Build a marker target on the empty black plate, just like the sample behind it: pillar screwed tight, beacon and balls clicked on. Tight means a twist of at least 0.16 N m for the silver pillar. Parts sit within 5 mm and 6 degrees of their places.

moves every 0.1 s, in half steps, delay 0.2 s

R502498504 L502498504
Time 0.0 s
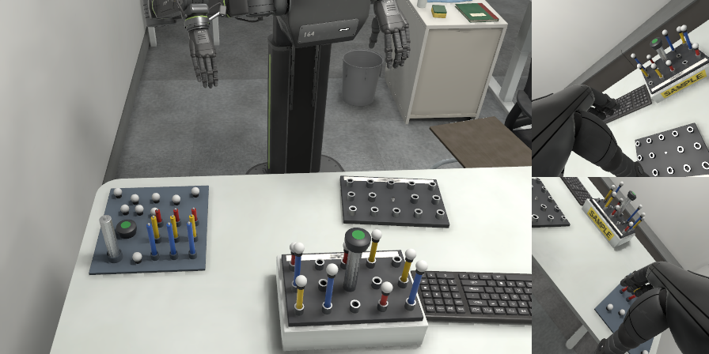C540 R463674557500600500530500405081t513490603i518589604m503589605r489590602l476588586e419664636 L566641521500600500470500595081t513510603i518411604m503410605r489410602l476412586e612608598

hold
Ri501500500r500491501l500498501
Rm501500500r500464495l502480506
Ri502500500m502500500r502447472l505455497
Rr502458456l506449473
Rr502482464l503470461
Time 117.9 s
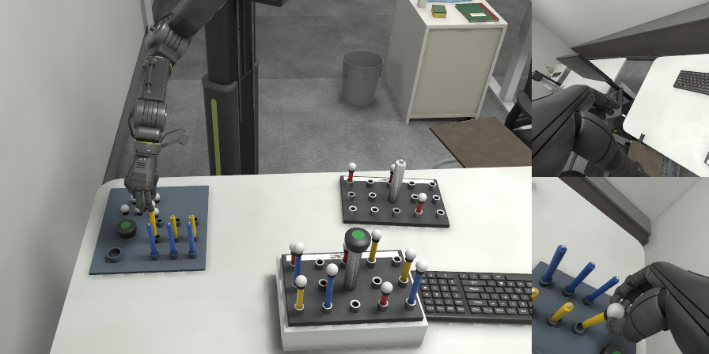C540 R435709470500600500481500402014t512526604i520553605m504554605r492537547l482535543e436654567 L616589535500600500411500545081t513510603i518411604m503410605r489410602l476412586e593556622

hold
hold
R499492503
R499466503
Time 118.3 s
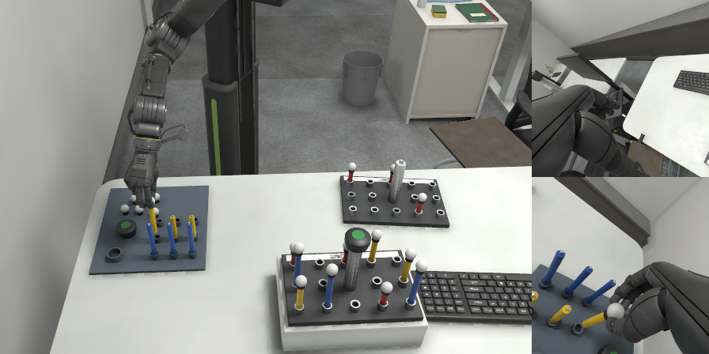C540 R435707470500600500480500402014t512526604i520553605m504554605r492537547l482535543e436654567 L616589535500600500411500545081t513510603i518411604m503410605r489410602l476412586e593556622

R502434504
R517410506500494500500
R541402511500488500500
R576422517502482499500
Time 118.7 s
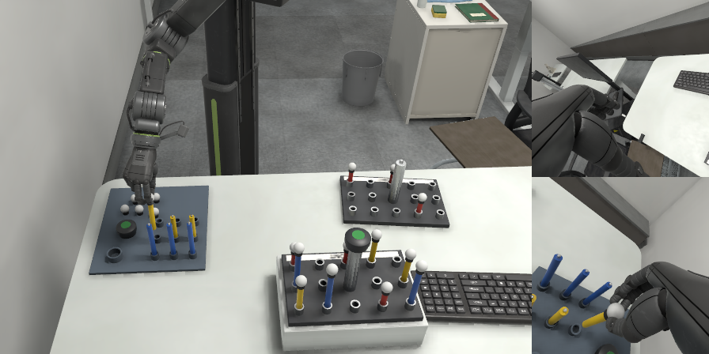C540 R435701470500600500481500402014t511527604i520553605m504554605r492537547l482535543e434651568 L616589535500600500411500545081t513510603i518411604m503410605r489410602l476412586e593556622

R607450523502478499500
R625476527502474499500
R635492529502472499500
R637502528504472498500
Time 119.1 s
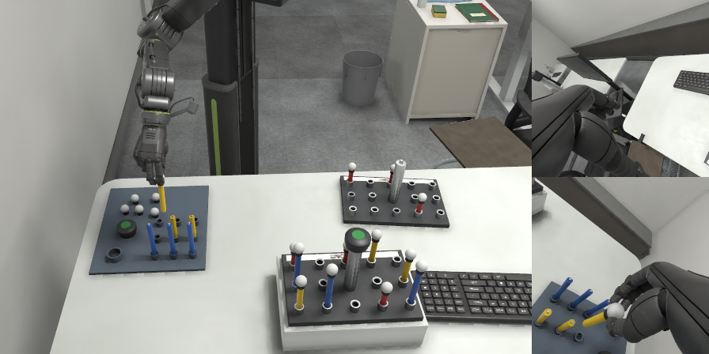C540 R444690472500600500488500401014t511527604i520553605m504554605r492537547l482535543e432649569 L615589535500600500411500545081t513510603i518411604m503410605r489410602l476412586e593556622

R637508528504472498500e505510474
R639510528503472497500e495500461
R638514530501472497500e494500455
R638516530501472497500e505508448
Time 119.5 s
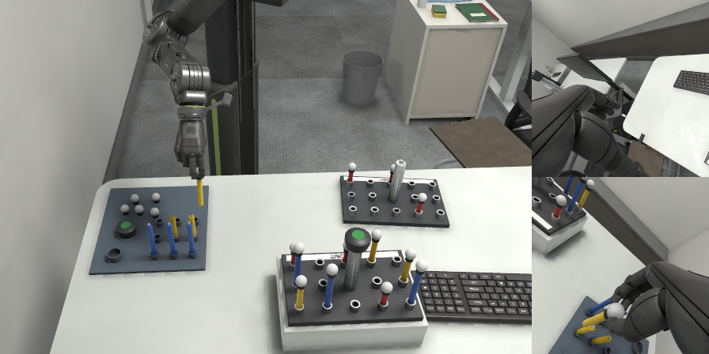C540 R469690476499600502505502400014t511527604i520553605m504554605r492537547l482535543e434652566 L616589535500600500411500545081t513510603i518411604m503410605r489410602l476412586e593556622

R638518530502472499500e521522446
R638520530504472498500
R638520530504472498500
R636522531504472498500
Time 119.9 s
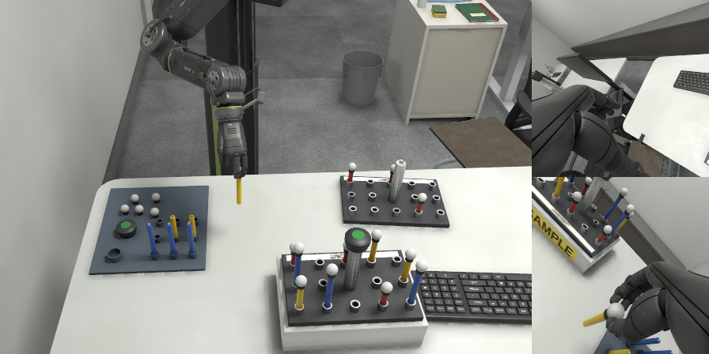C540 R488692480499600502519503402014t511527604i520553605m504554605r492537547l482535543e435654560 L615589535500600500411500545081t513510603i518411604m503410605r489410602l476412586e593556622

R635522529502472499500
R635524529501472497500
R635524529501472497500
R635526529502472499500t502511497i499494498
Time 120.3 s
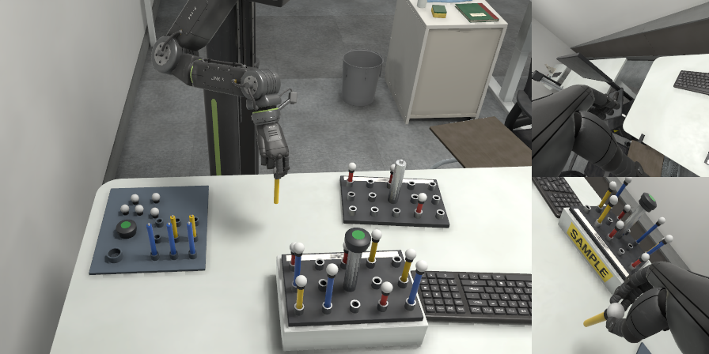C540 R511696485499600504533505406014t511527604i520553605m504554605r492537547l482535543e444660551 L616589535500600500411500545081t513510603i518411604m503410605r489410602l476412586e593556622

R635528529502472499500
R635530529502472499500
R632530528502472499500
R623532525502474499500
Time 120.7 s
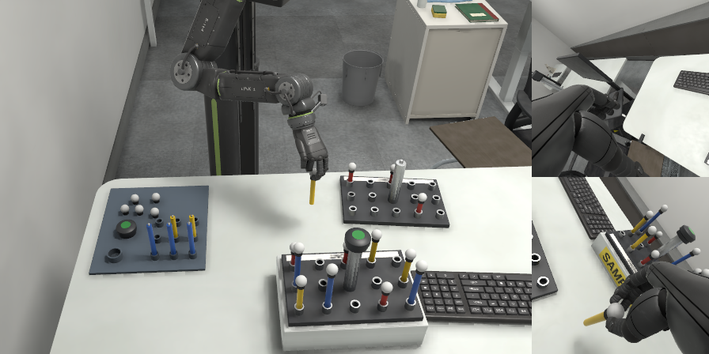C540 R535702489498600505549506413014t512526604i520552605m504553604r492537547l482535543e460668543 L616589535500600500411500545081t513510603i518411604m503410605r489410602l476412586e593556622

R605532524502478499500
R571522516501484497500
R539512510
hold
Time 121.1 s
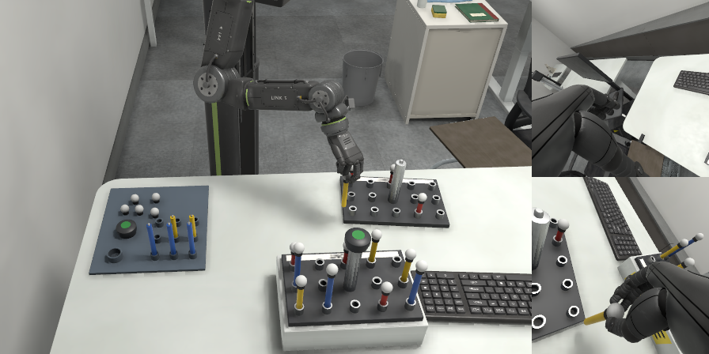C540 R552707493496600506559507420014t512526604i520552605m504553604r492537547l482535543e471671539 L616589535500600500411500545081t513510603i518411604m503410605r489410602l476412586e593556622

hold
hold
hold
R497502508
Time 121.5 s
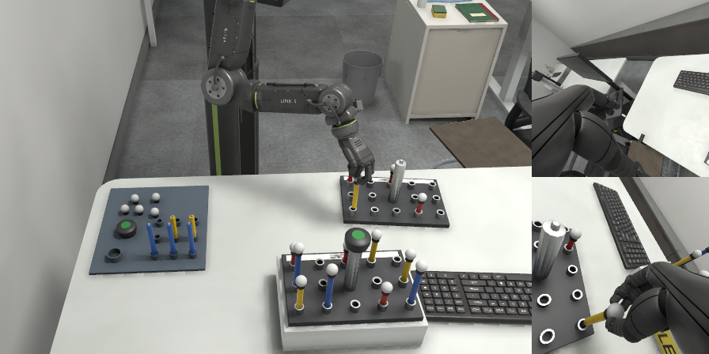C540 R557708494497600506563506422014t512526604i520552605m504553604r492537547l482535543e474671538 L615589535500600500411500545081t513510603i518411604m503410605r489410602l476412586e593556622

R496506510
R496508510
R496510506
R497514503
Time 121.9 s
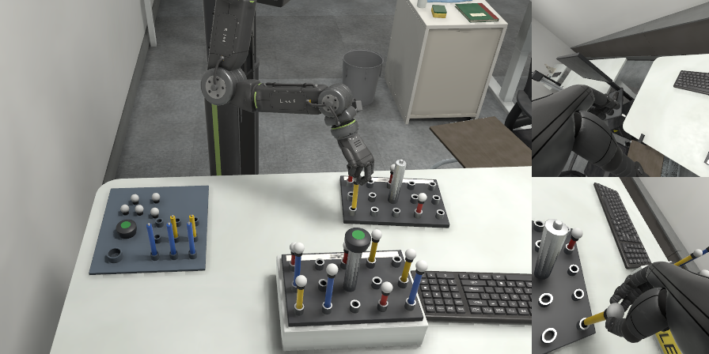C540 R557709494497600506563506422014t512526604i520552605m504553604r492537547l482535543e474671539 L616589535500600500411500545081t513510603i518411604m503410605r489410602l476412586e593556622

R499520503
R499516503
hold
hold
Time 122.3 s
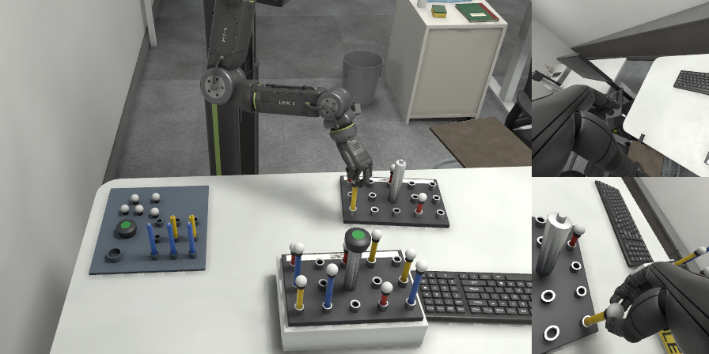C540 R557712495497600506563506422014t512526604i520552605m504553604r492537547l482535543e474671540 L616589535500600500411500545081t513510603i518411604m503410605r489410602l476412586e593556622

hold
hold
R504508498504500505500
R506516493507500508500t500509498i499496499m500496498
R506516493507500508500t500503499i500499499m500499499
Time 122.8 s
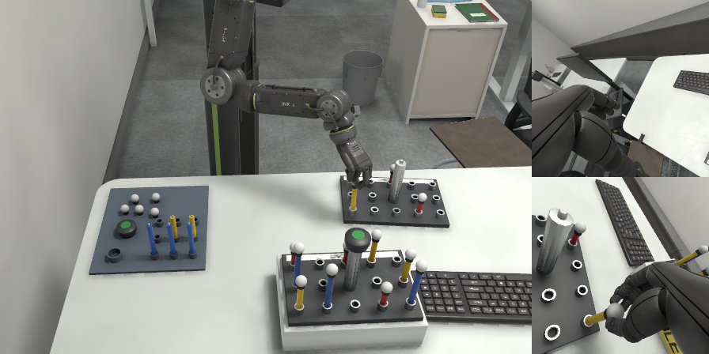C540 R557713495497600506562506422014t512526604i520552605m504553604r492537547l482535543e473671540 L616589535500600500411500545081t513510603i518411604m503410605r489410602l476412586e593556622

Rt500499500i500501500m500501500
Ri500501500m500501500
Rt500498500i500502500m500502500
Rt500498500i500503500m500503500
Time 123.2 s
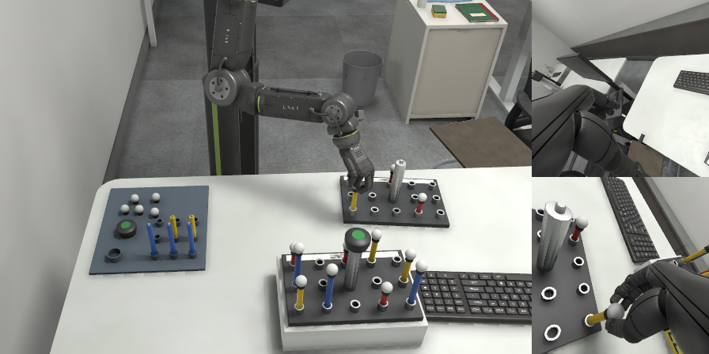C540 R558715493494599510562512422016t511525604i520553605m504554604r492537547l482535543e476671538 L616589535500600500411500545081t513510603i518411604m503410605r489410602l476412586e593556622

Rt500494500i500506500m500506500r500499501l500499501
Rt501493500i500507500m500506500r500500503l500500502
Rm501504501r500499504l500499503
Rm501502501r500497504l501497504
Rr500498504l501498504
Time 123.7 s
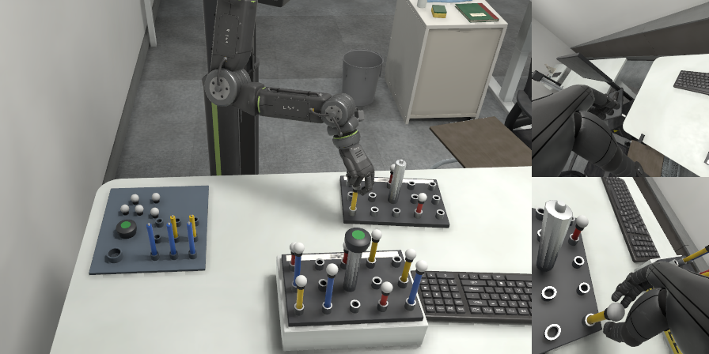C540 R557715493493599510562512423028t512519604i520560605m504560604r492536548l482535544e476671538 L616589535500600500411500545081t513510603i518411604m503410605r489410602l476412586e593556622

Rr500499504l500500503
R499496503l500500502
hold
Rr500500501l500500501
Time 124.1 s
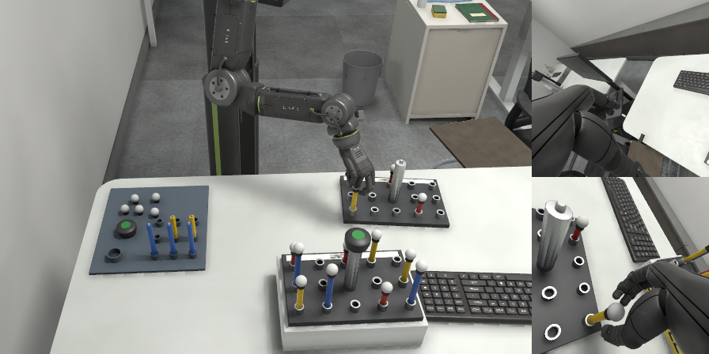C540 R557715494494599510562512423033t512517604i520562605m505562605r492534554l482533548e476671538 L616589535500600500411500545081t513510603i518411604m503410605r489410602l476412586e593556622

R499490503
R499480503
R490454502500502500500
R475434502500506500500
